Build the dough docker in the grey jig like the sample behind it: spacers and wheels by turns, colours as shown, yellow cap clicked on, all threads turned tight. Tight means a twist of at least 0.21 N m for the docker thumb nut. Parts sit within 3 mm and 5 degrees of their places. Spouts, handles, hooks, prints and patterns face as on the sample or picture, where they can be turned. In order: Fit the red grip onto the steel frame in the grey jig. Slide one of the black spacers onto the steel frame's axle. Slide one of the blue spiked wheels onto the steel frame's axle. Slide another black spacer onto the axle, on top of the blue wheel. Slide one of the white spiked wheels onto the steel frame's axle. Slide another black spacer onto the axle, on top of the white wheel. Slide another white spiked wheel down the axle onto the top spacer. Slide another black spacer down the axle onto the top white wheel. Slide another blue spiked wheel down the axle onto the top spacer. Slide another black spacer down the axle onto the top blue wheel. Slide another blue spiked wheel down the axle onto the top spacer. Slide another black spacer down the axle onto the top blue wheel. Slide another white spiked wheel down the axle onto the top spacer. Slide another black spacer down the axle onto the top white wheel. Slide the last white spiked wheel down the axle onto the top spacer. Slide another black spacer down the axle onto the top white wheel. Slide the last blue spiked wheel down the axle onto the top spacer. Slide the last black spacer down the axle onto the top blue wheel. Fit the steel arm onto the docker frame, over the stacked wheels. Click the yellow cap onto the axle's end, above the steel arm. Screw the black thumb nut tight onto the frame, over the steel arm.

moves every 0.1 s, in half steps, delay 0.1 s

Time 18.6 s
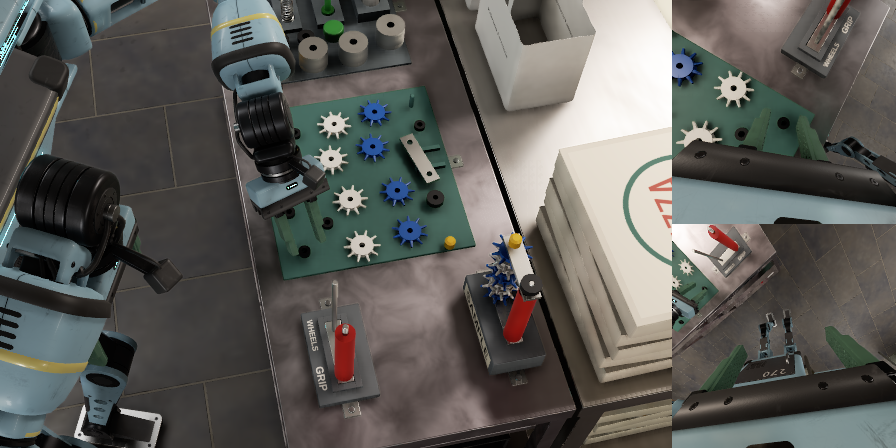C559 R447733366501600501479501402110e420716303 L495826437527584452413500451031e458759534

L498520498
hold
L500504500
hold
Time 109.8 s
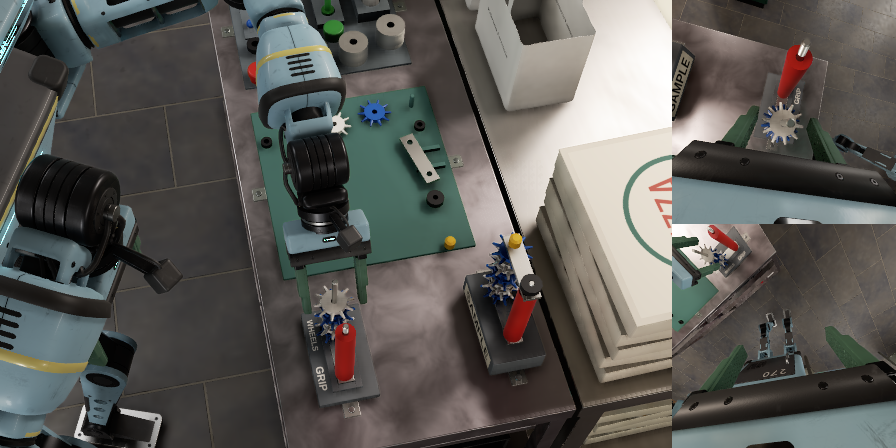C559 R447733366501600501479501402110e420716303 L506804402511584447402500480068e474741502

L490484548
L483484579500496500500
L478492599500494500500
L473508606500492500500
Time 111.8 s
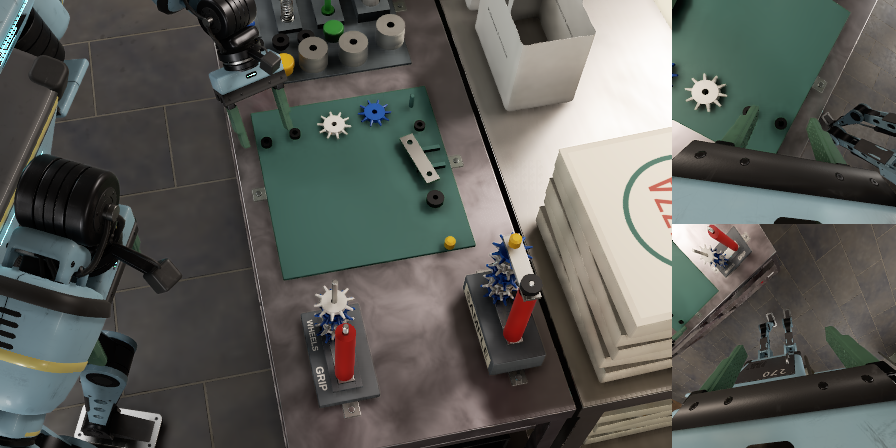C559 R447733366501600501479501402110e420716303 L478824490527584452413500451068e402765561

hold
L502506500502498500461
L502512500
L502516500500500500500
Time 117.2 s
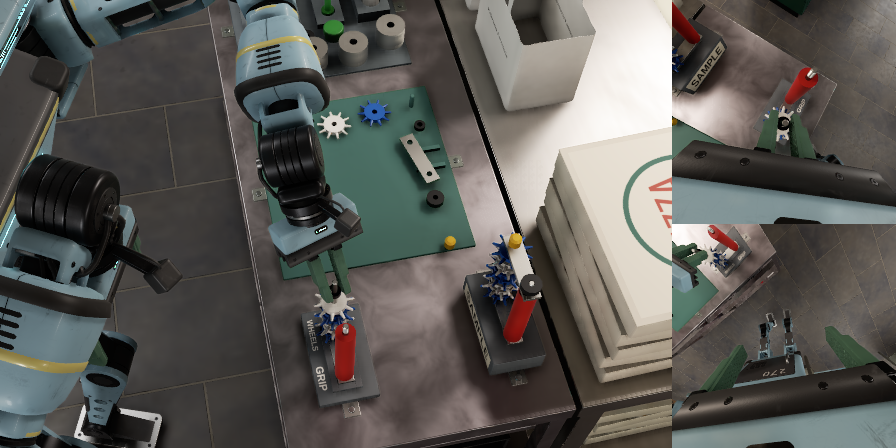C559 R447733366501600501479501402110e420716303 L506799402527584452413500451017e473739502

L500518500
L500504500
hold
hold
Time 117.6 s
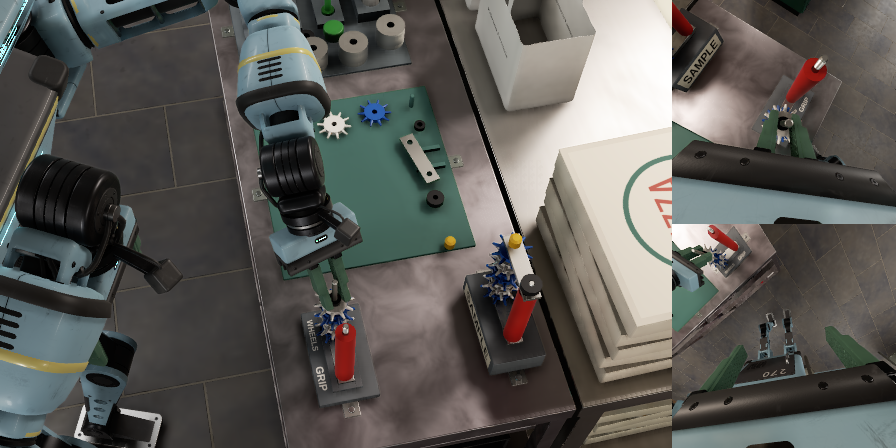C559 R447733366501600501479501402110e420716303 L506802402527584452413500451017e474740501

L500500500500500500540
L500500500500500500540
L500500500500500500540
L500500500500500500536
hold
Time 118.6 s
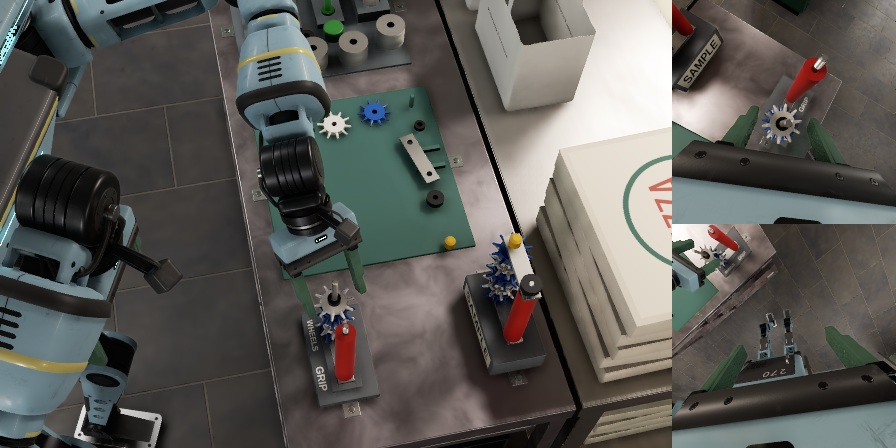C559 R447733366501600501479501402110e420716303 L506802402527584452413500451068e474740501

L472484554500496500500
L463486577500490500500
L467498593500484500500e460494584
L486512600500482500500
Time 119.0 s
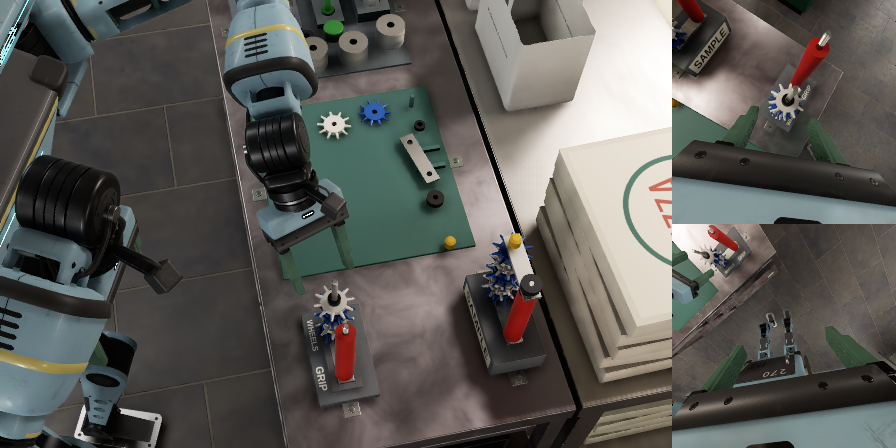C559 R447733366501600501479501402110e420716303 L500799415529584454415500447068e467738517

L501524605500480502500
L509530606500478502500
L513532603502476500500e448524571
L513532603502478500500e445522563
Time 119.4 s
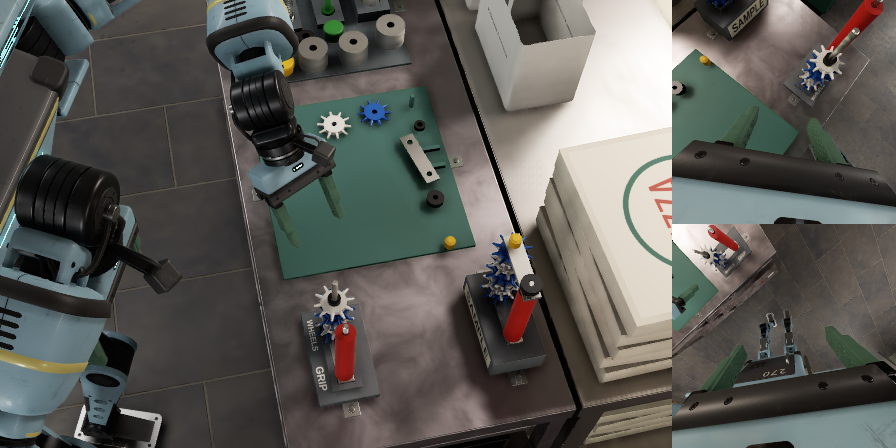C559 R447733366501600501479501402110e420716303 L500804434535584458423499436068e459743530

L513530603500478500500e441526560
L513530603500478500500
L513530603500478500500
L513532605502478500500
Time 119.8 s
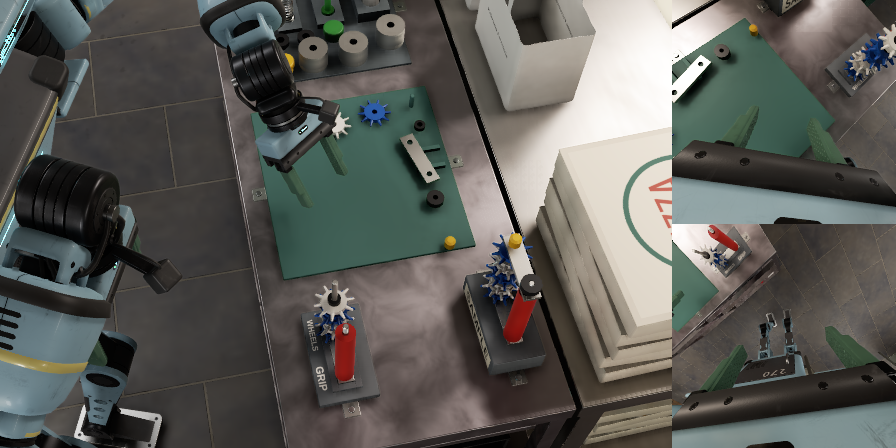C559 R447733366501600501479501402110e420716303 L503810457542584464435500424068e446748544

L513532603502476502500
L513530603500476500500
L513530603500478500500
L513530603500478500500
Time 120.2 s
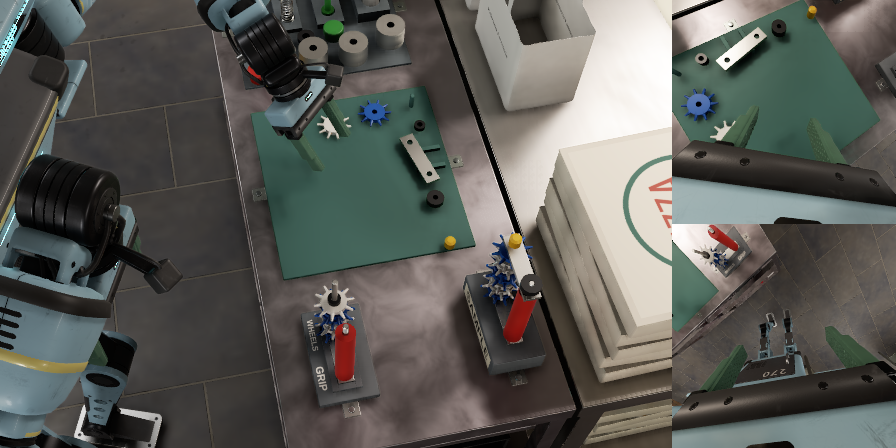C559 R447733366501600501479501402110e420716303 L506817479547584472449500414068e432755553

L511528587500482500500
L506526562502486500500
L504518536502492500500
L502508514500496500500
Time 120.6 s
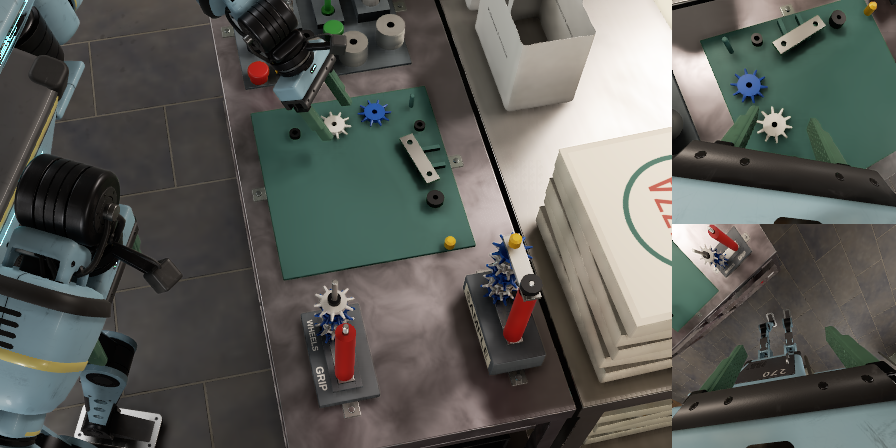C559 R447733366501600501479501402110e420716303 L508824498550584479461500408068e422758557

L500502504
hold
hold
L500512498
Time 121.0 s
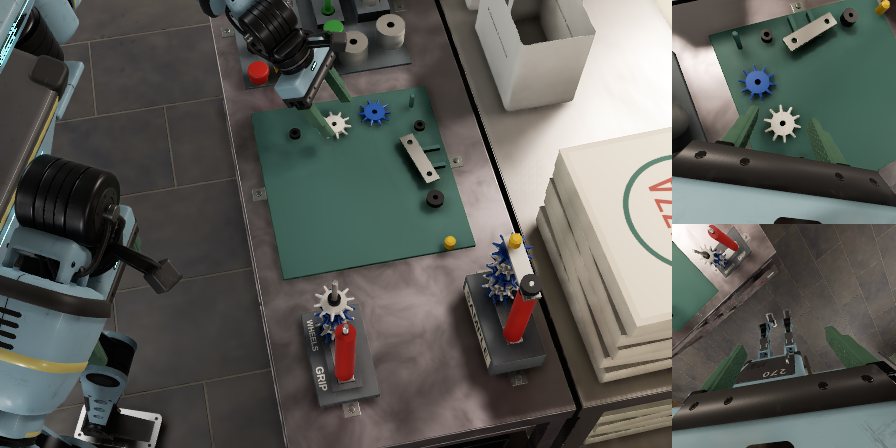C559 R447733366501600501479501402110e420716303 L508824500550584479462500407068e421758558

L500524498
L500526498
L500520498
hold
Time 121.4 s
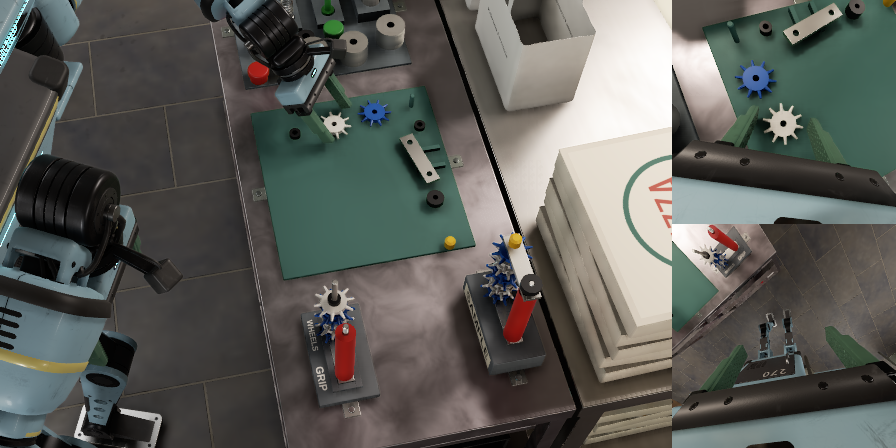C559 R447733366501600501479501402110e420716303 L508829499550584479462500407068e423759557

hold
L500500502
hold
L500500500500500500460
L500500500500500500460
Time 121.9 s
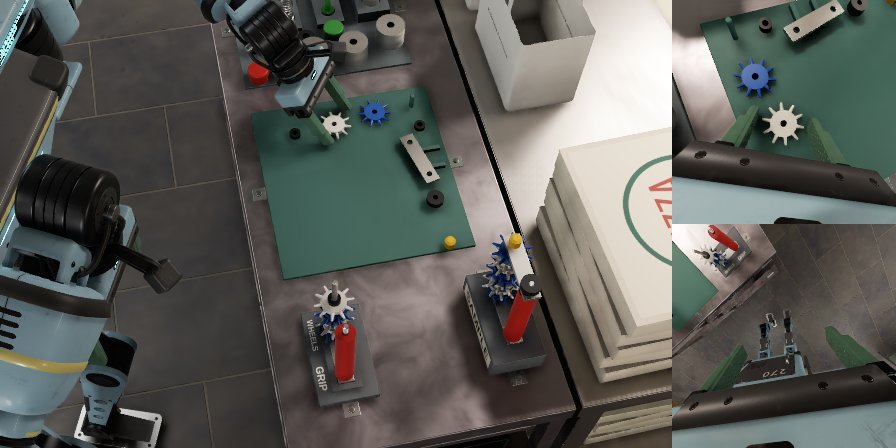C559 R447733366501600501479501402110e420716303 L508829499550584479462500407060e423759557

L500500500500500500460
L500500500500500500490
L500496500500500500490
L500478498500502500490
L499456490
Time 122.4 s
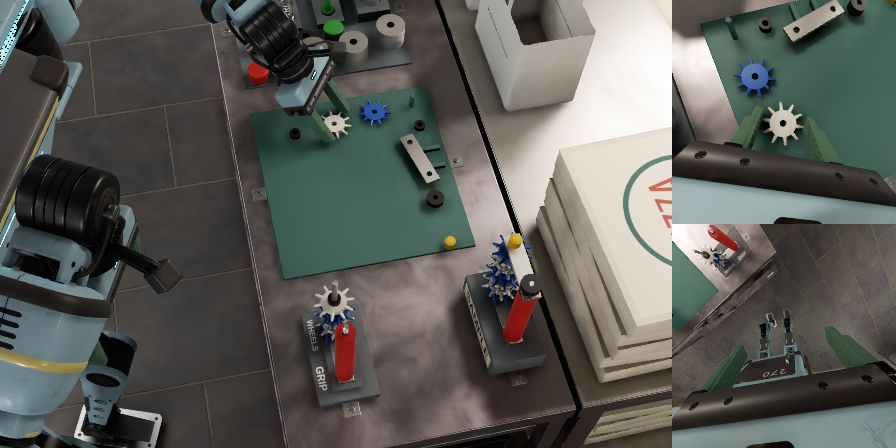C559 R447733366501600501479501402110e420716303 L508829499550584479462500407057e423759557

L498442464500508500500
L498440434500516500500
L497444412500520500500
L496452404500520500500e556474477
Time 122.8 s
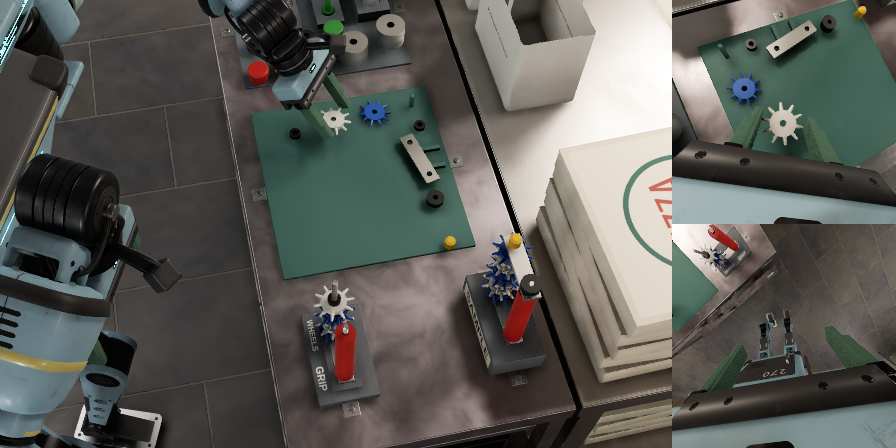C559 R446733366501600501479501402110e420716303 L507818492549584476456500410057e424757557

L496456402500520500500e561468470
L494456402500522500500e562466464
L494458402500522500500
L494456402500520500500
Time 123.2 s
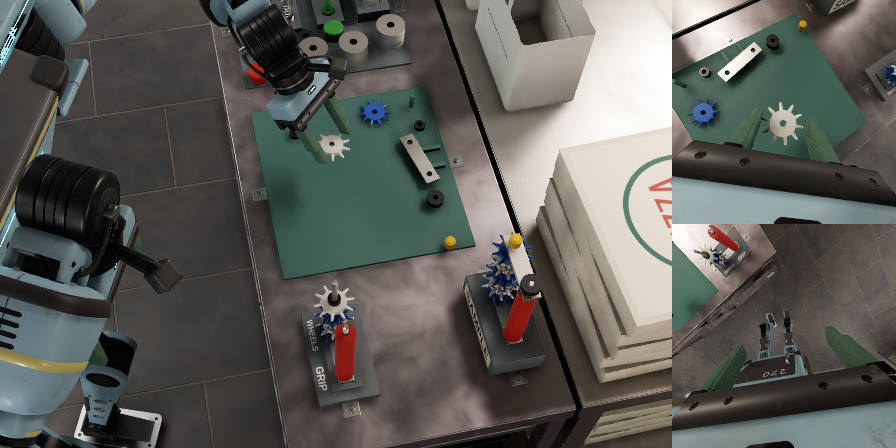C559 R447733366501600501479501402110e420716303 L506808471545584469443500418057e437751550

L494458402500520500500
L494456402498520500500e559460442
L494456402498520500500
L494456402500520500500
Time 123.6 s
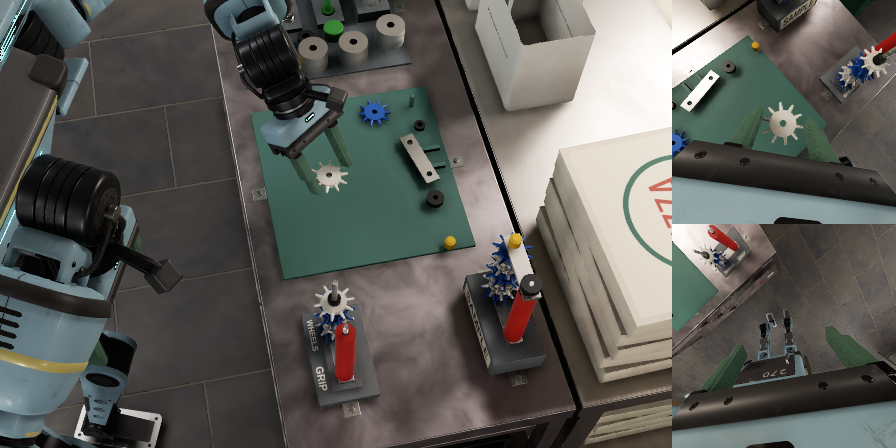C559 R447733366501600501479501402110e420716303 L505798447539584462430500428057e453742537

L494456402500520500500
L496458402498520500500
L498462402498520500500e542470428
L500466399500520500500e540470418
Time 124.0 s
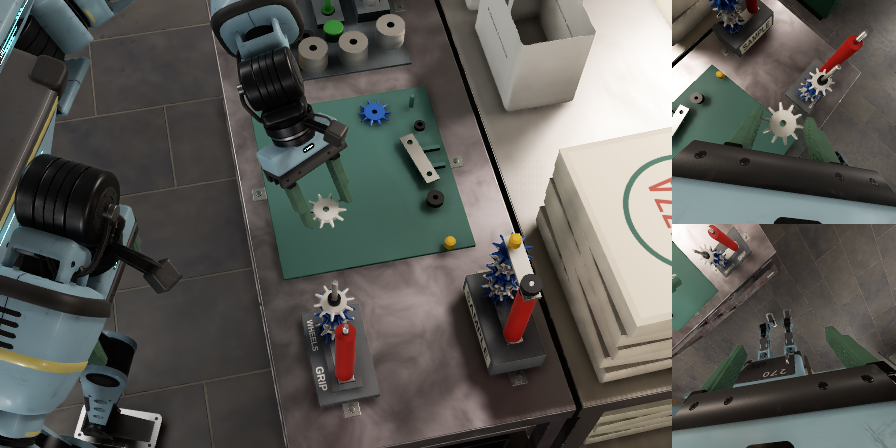C559 R447733366501600501479501402110e420716303 L504789429534584457421500438057e461737526

L508476398500518500500e540482414
L514488404500516500500e536492415
L516508430
L511516458
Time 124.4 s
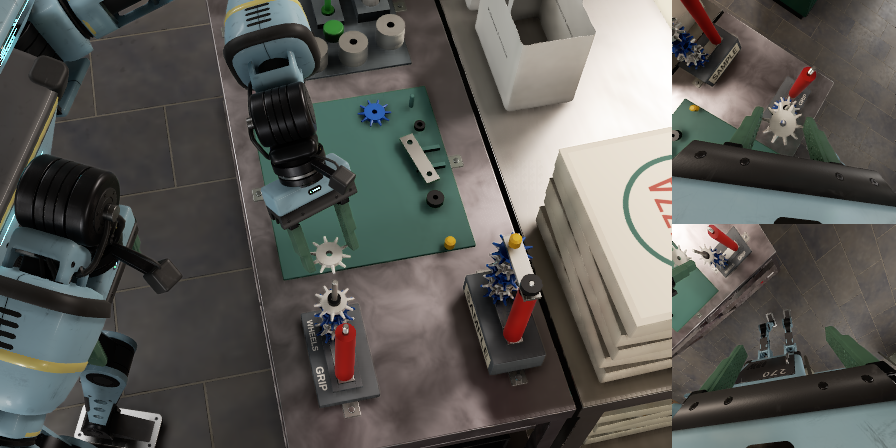C559 R447733365501600501479501402110e420716303 L505785405527584453413500450057e471733504

L504516485498500498500
hold
L500500502
hold
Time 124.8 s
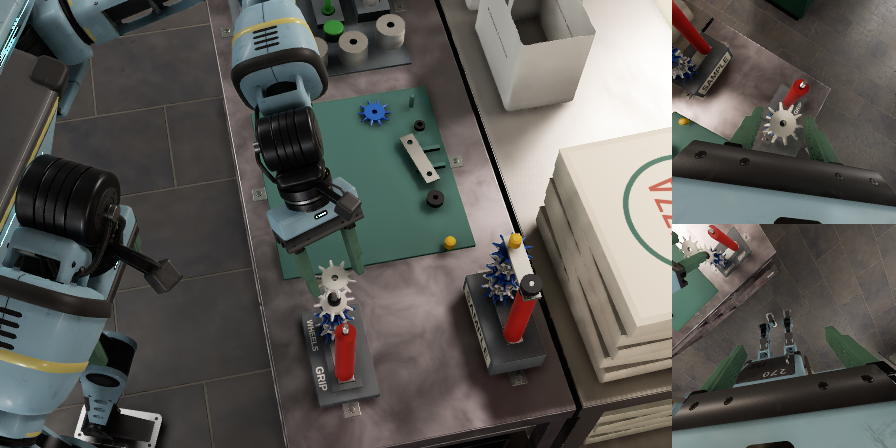C559 R447733366501600501479501402110e420716303 L506787402527584452413500450057e472734503

hold
L500502500
L500502500
L500504500
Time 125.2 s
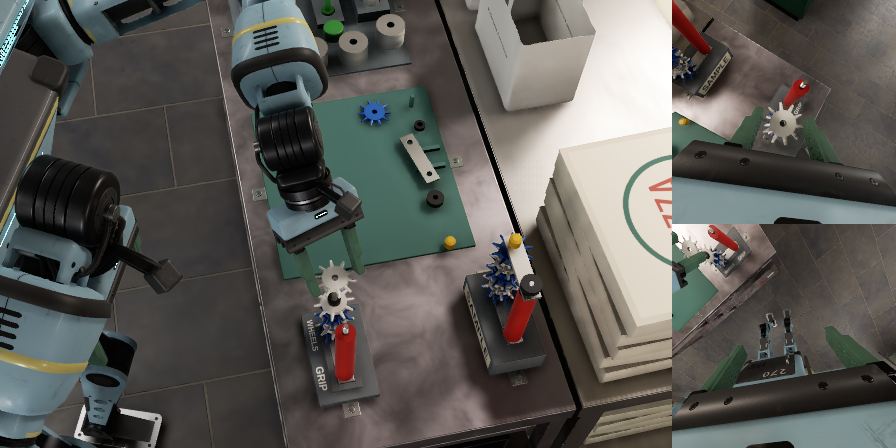C559 R447733366501600501479501402110e420716303 L506787402527584453413500450057e472734502

L500506500
L500510500
L500514500
L500530500
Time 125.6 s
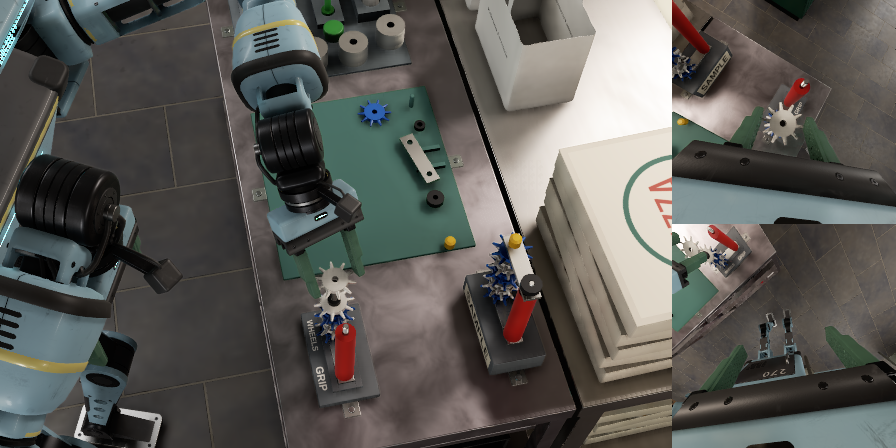C559 R447733366501600501479501402110e420716303 L506788402527584453413500450057e472735502

L500546500
L500552500
L500546500
L500528500
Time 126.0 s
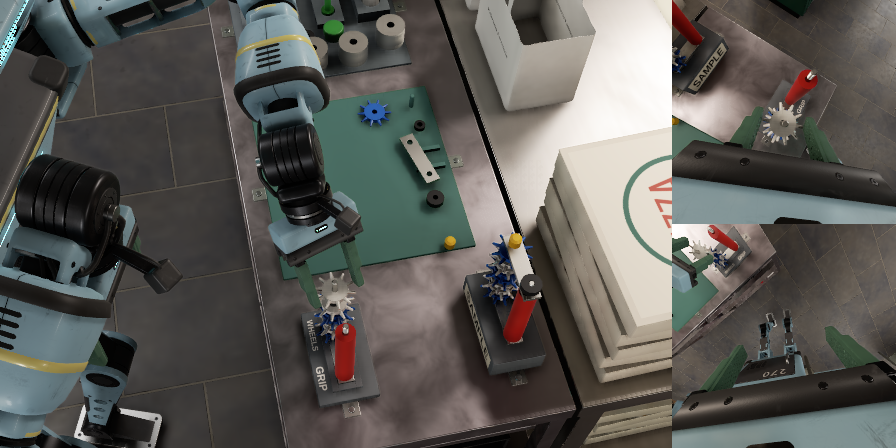C559 R447733366501600501479501402110e420716303 L506798402527584453413500450057e474740502

hold
L500500500
hold
L500500500500500500511
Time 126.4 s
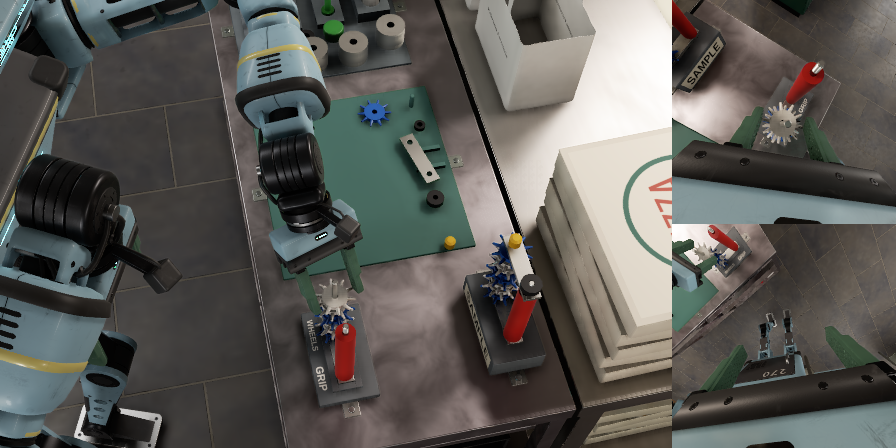C559 R447733366501600501479501402110e420716303 L506800402527584453413500450057e474741502

hold
hold
hold
L499498504e498492500
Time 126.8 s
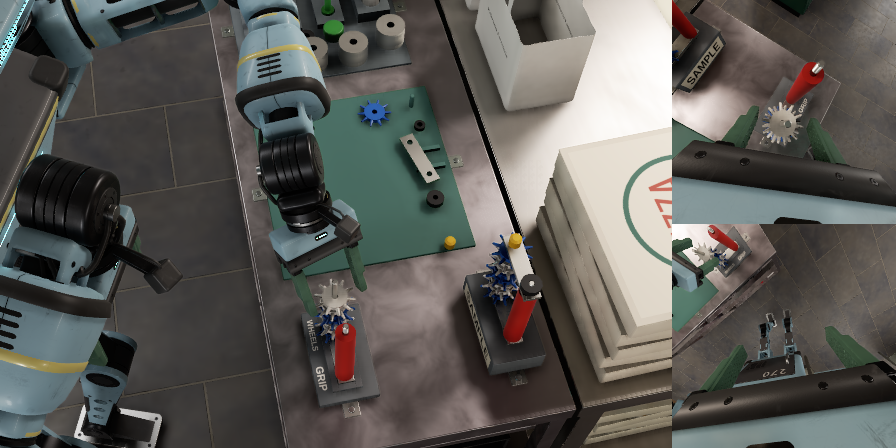C559 R447733366501600501479501402110e420716303 L506800402527584452413500450068e474741502

L490492519
L478486537
L465486563
L460492582
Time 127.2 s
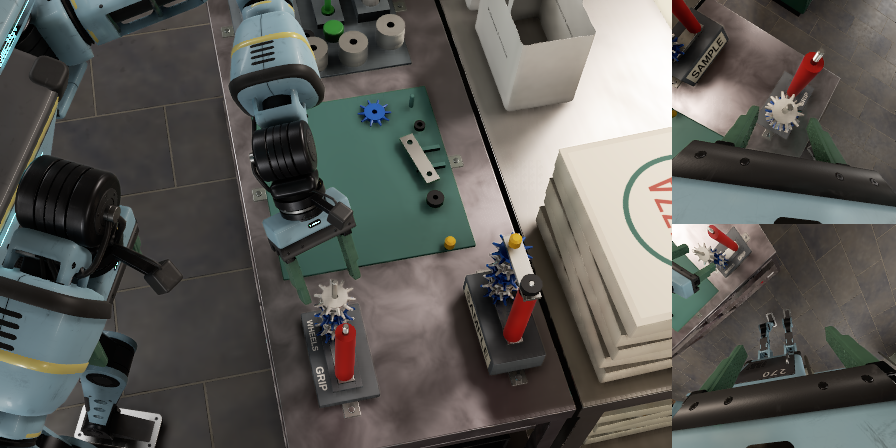C559 R447733365501600501479501402110e420716303 L503798407527584452413500450068e472739506

L465506595
L476518598e450512587
L484528599
L490532598
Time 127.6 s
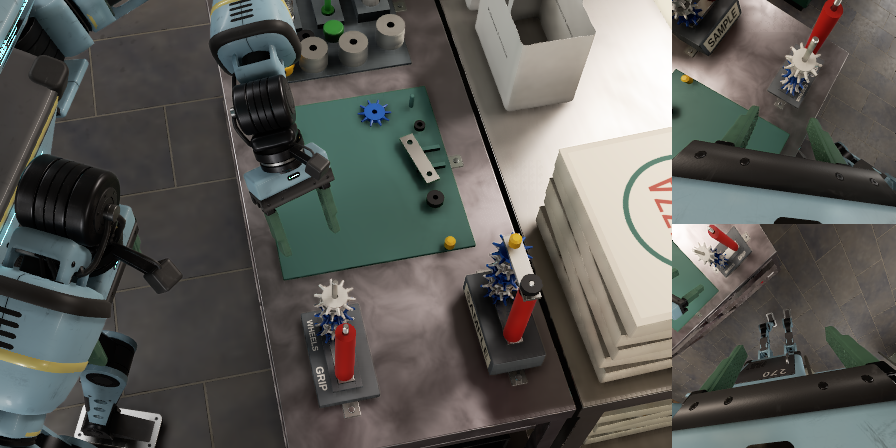C559 R447733366501600501479501402110e420716303 L496801430528583452413500450068e460742529

L490534598
L490534598
L490534598
L490534598500500502500
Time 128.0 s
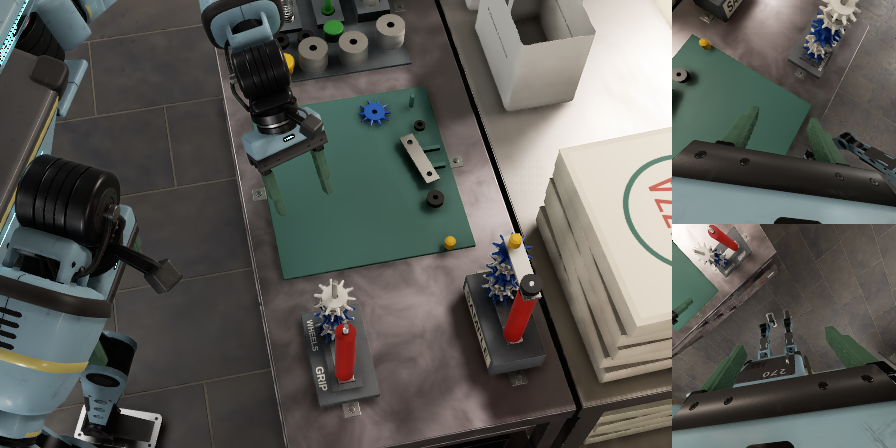C559 R447733366501600501479501402110e420716303 L494808451528584452413501450068e445750545

L490532598
L492532598
L492534598
L490534598
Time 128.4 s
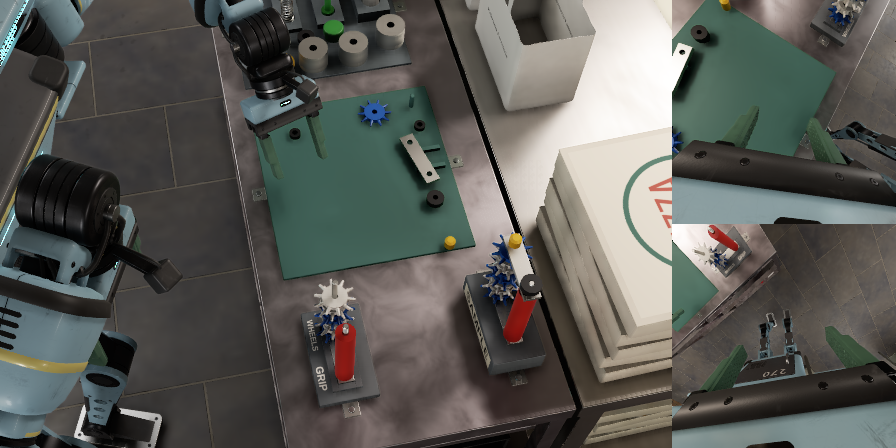C559 R447733366501600501479501402110e420716303 L493815473527584452413500450068e427756556

L490534596500502500500
L491532592
L495528571
L496522547e472510503
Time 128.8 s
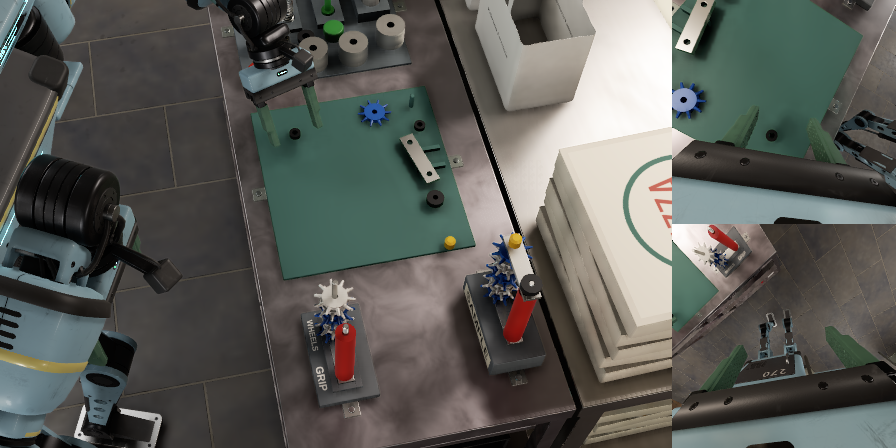C559 R446733366501600501479501402110e420716303 L491822491527584452413500451068e413759560

L499514522e488510499
hold
hold
hold
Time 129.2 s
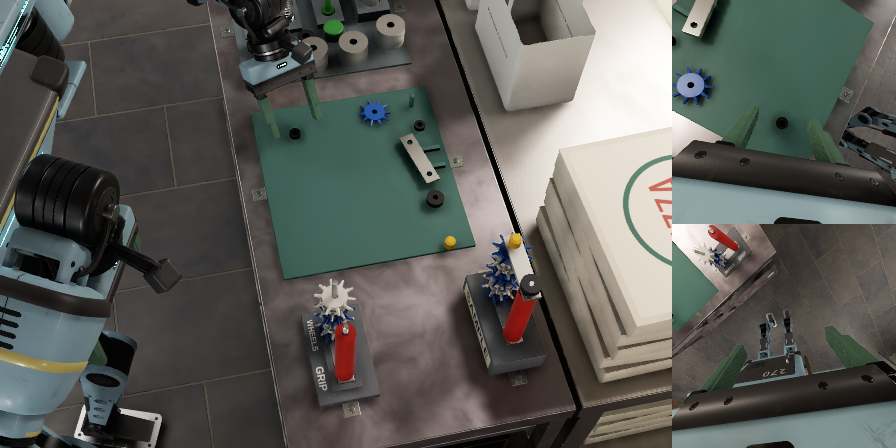C559 R447733366501600501479501402110e420716303 L491824494527584452413500451068e411761560

L500516500500500500461
L500528500
L500528500
L500520498
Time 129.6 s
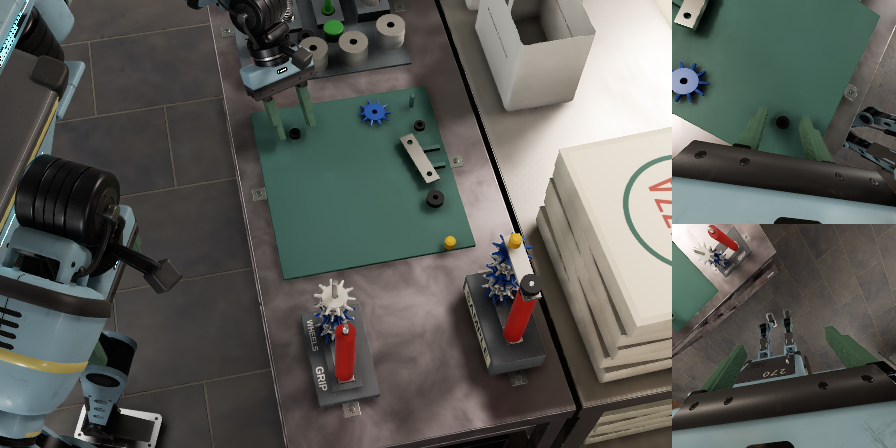C559 R447733366501600501479501402110e420716303 L491828494527584452413500451038e412761560

L500512498
L500504500
hold
hold
L500502500500500502471
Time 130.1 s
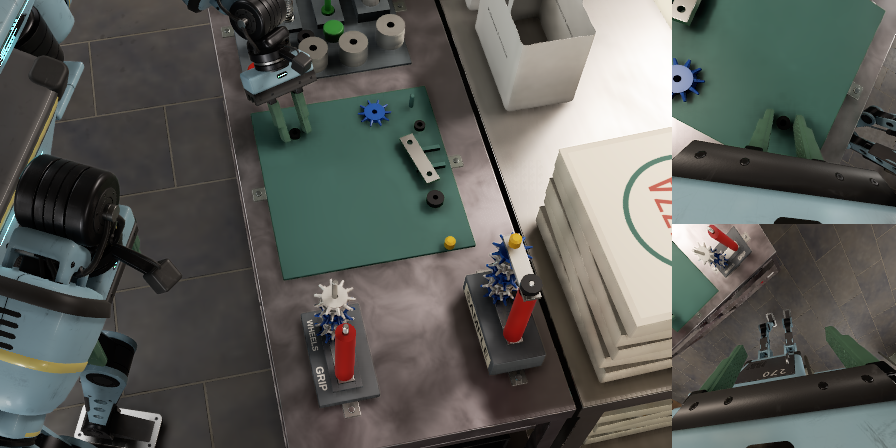C559 R446733366501600501479501402110e420716303 L491829494527584452413500451029e413760560

hold
hold
hold
L498490498
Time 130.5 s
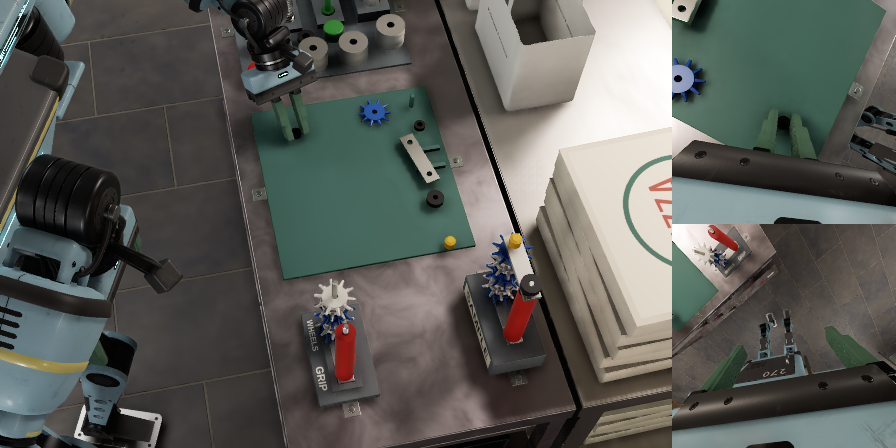C559 R447733366501600501479501402110e420716303 L491829494527584453413500451018e413760560

L500470496
L504450479
L506438453
L511440428
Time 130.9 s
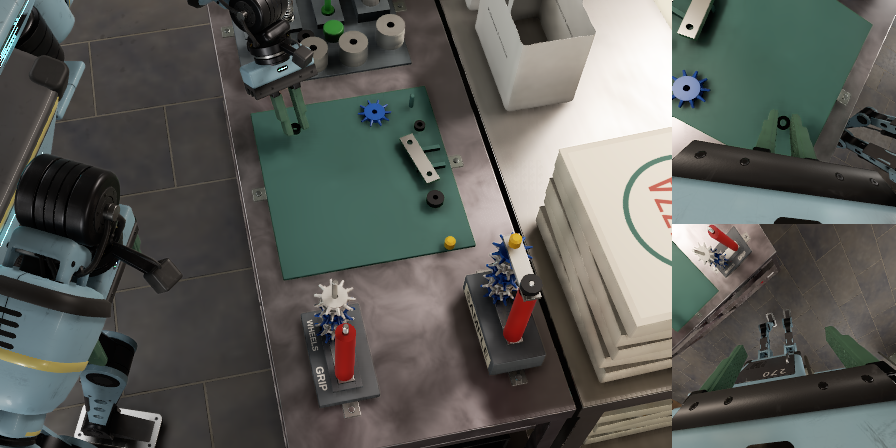C559 R446733366501600501479501402110e420716303 L491820489526584452413500451018e415760560

L514448414
L515454407
L515456407
L513456408500500498500e576464464
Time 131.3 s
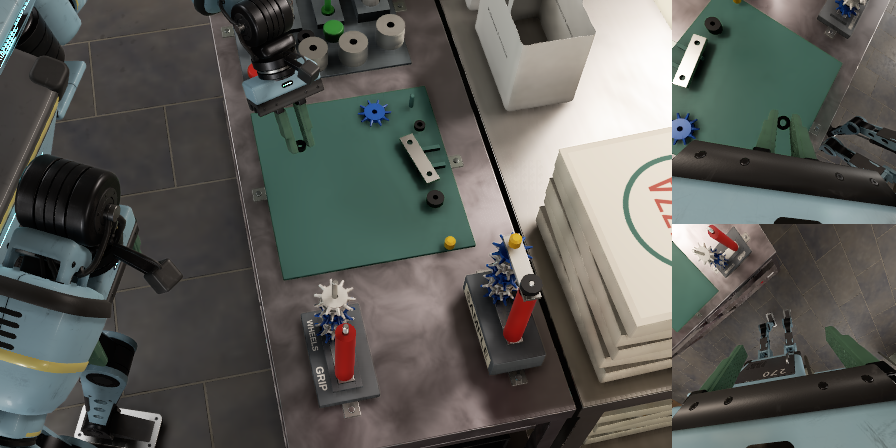C559 R447733366501600501479501402110e420716303 L494810470526584452413499451018e429755555

L513456408
L513454408
L513456406
L515456406
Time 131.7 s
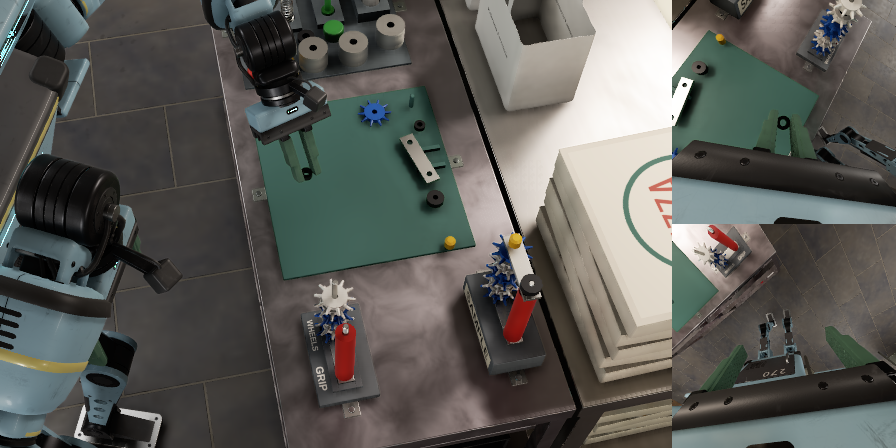C559 R447733366501600501479501402110e420716303 L497800450527584452413500451018e446747544

L515456407e566456431
L513456408
L513456408500498500500
L515460406
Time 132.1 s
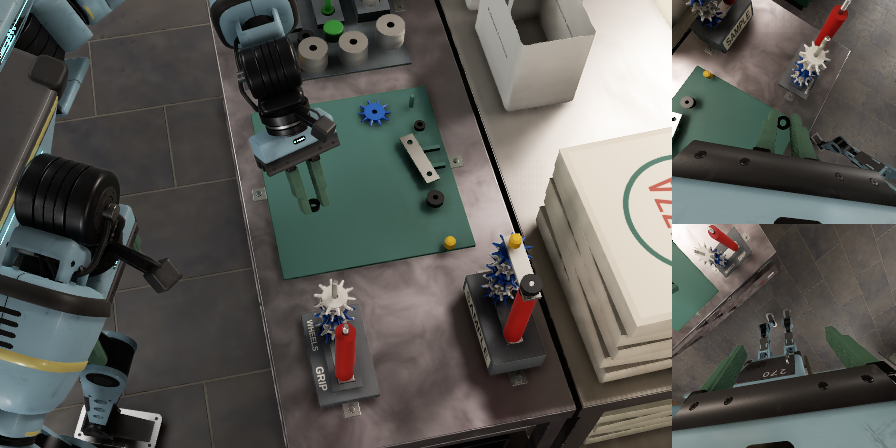C559 R447733366501600501479501402110e420716303 L499791430526584453413500451018e459738529

L519462405e546462414
L521470405
L525482406500500498500
L524498420
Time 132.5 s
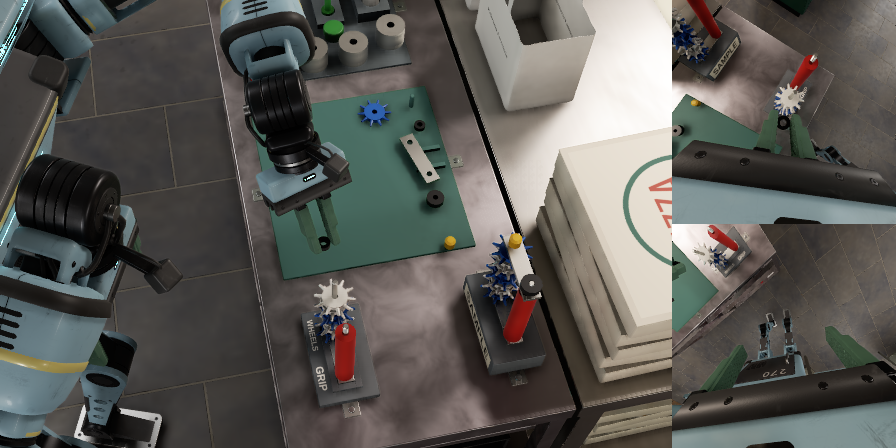C559 R447733366501600501479501402110e420716303 L504784409526584453413500451018e469732510

L520514447
L511518474
L503512492
hold
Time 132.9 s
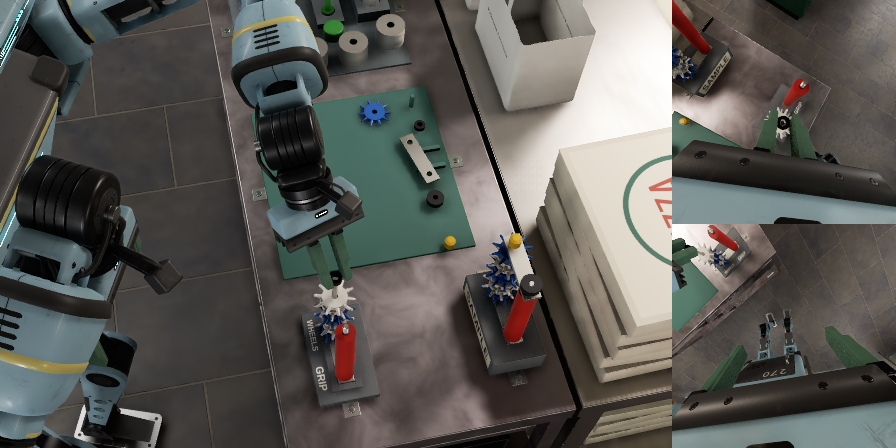C559 R447733366501600501479501402110e420716303 L506787402527584453413500451018e472733502

hold
hold
hold
L498502502
hold
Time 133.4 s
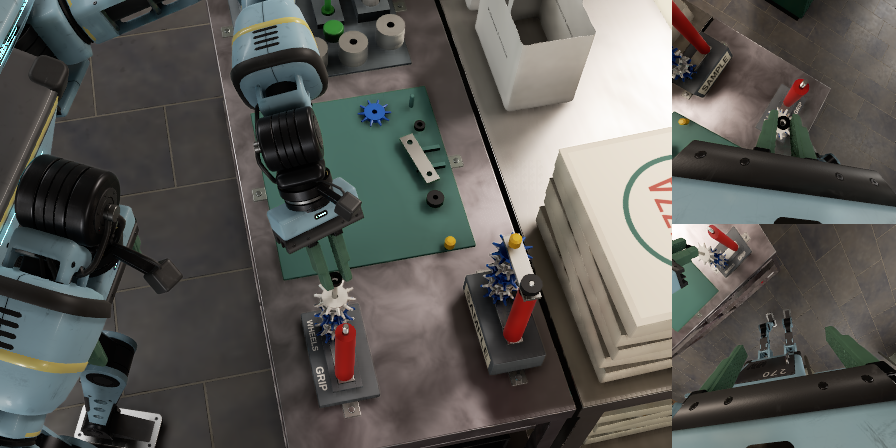C559 R447733366501600501479501402110e420716303 L506787402527584453413500451018e472733502

L500504500
L500508500
L500514500
L500526500
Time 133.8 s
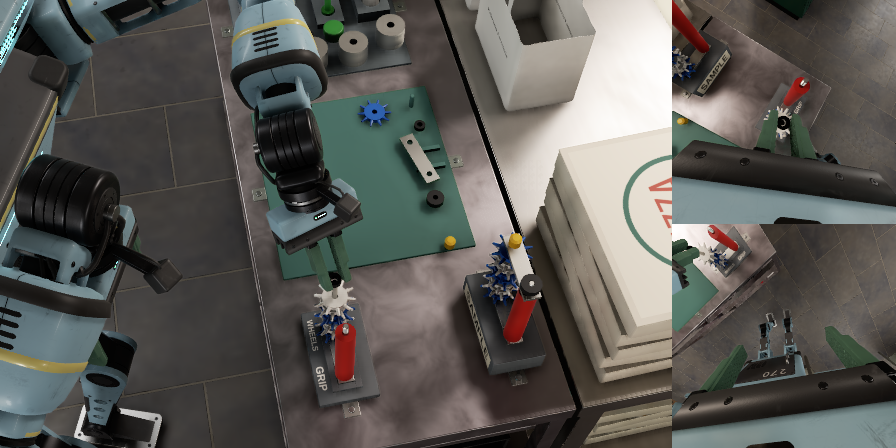C559 R447733366501600501479501402110e420716303 L506789402527584453413500451018e472734502

L500538500
L500542500e505514495
L500538500e504510498
L500522500
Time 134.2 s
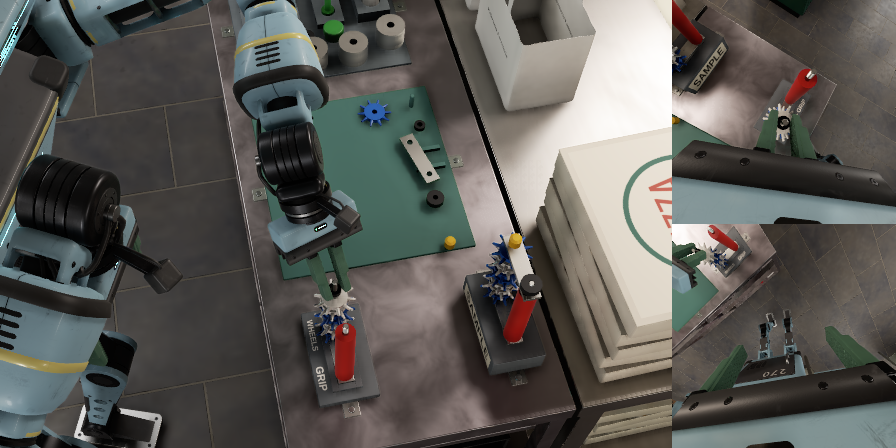C559 R447733366501600501479501402110e420716303 L506796402527584453413500451018e473736502

hold
hold
L500500500500500500540
L500500500500500500540
L500500500500500500540
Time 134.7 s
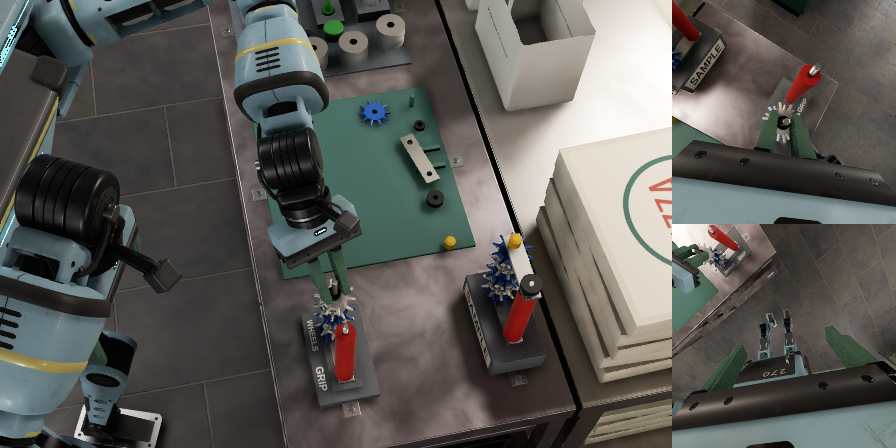C559 R447733366501600501479501402110e420716303 L506798402527584453413500451026e473737502

L500500500500500500535
hold
hold
L498498502
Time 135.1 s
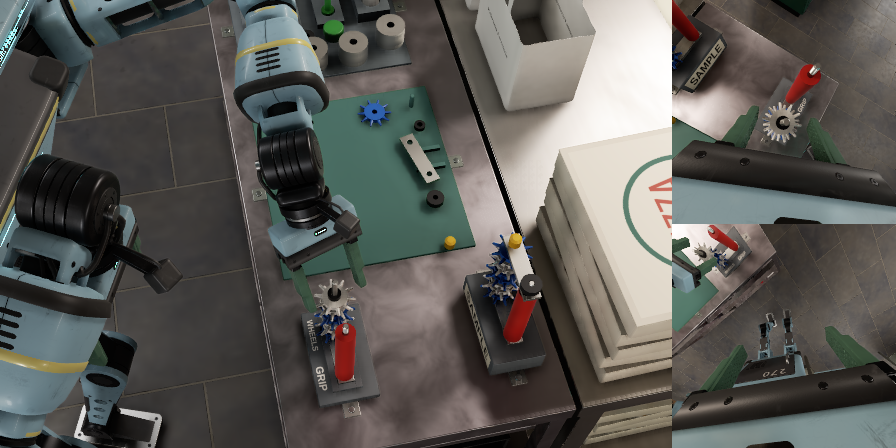C559 R447733366501600501479501402110e420716303 L506798402527584453413500451068e473737502

L490492519
L479486539
L468486566
L464492585500498500500
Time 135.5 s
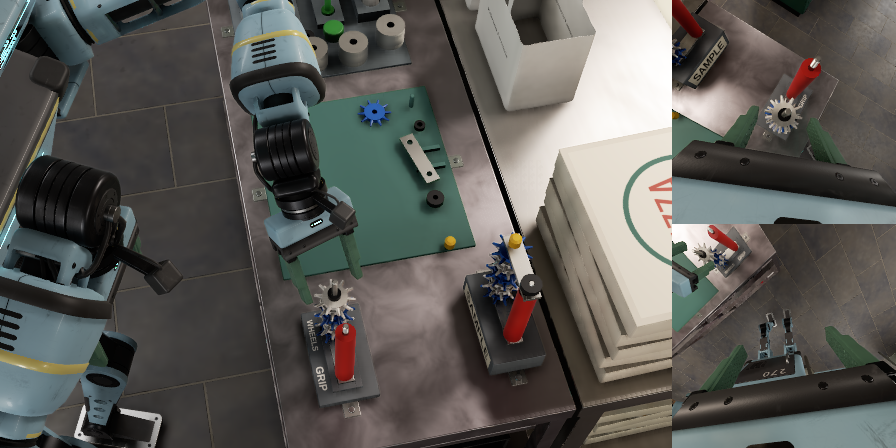C559 R447733365501600501479501402110e420716303 L504796406527584453413500451068e471737506

L484506597500496500500e456508588
L506520600500496502500e455516580
L522528598500496502500
L528532597500494502500
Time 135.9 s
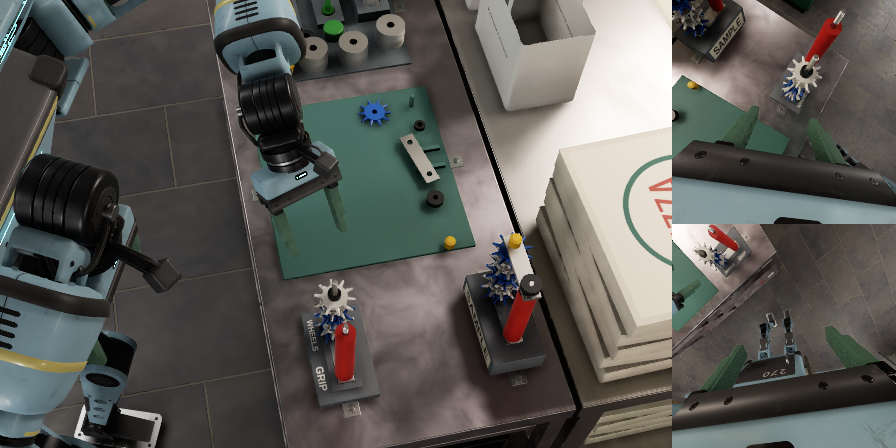C559 R447733366501600501479501402110e420716303 L501798428528584453414500448068e460740528

L530532597500494500500
L530532599500496500500
L528532597500496500500e452526550
L530532597502494500500e455520542
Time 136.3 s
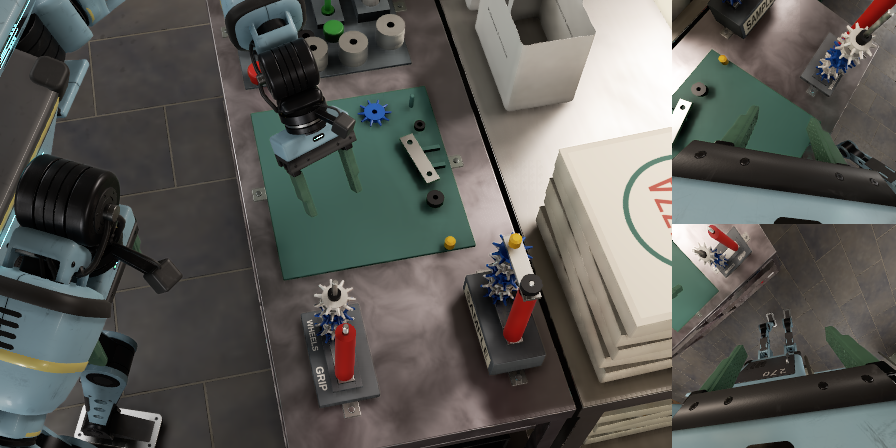C559 R447733366501600501479501402110e420716303 L508805450530584454416500445068e450747541

L530532597502494500500e458518535
L530532597500496500500
L530532597500496500500
L530530597500494500500
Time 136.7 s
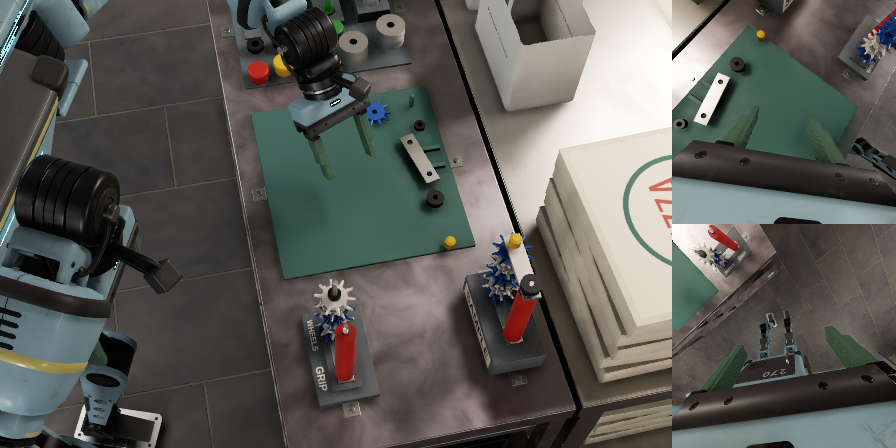C559 R447733366501600501479501402110e420716303 L514812471531584455418500442068e441752548

L530532597500494500500
L530532597500494500500
L530532595
L529530591500496500500
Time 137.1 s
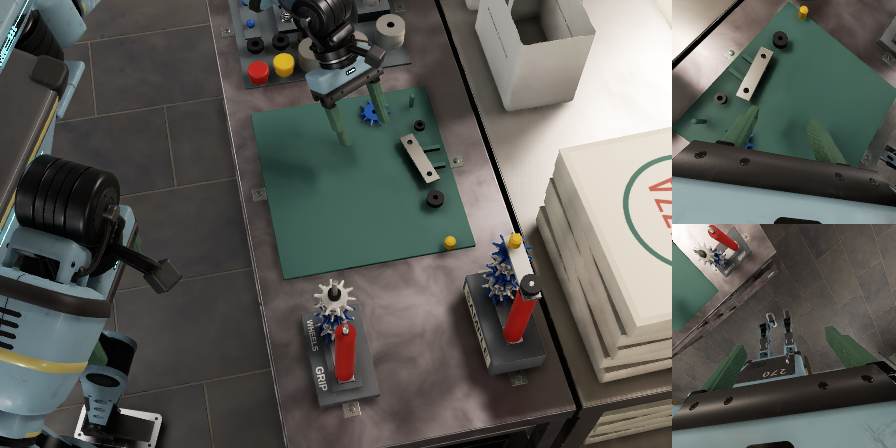C559 R447733366501600501479501402110e420716303 L520818492533584457421500439068e435755552

L523528570500496500500
L514524547
L507512523502498500500
L503504508
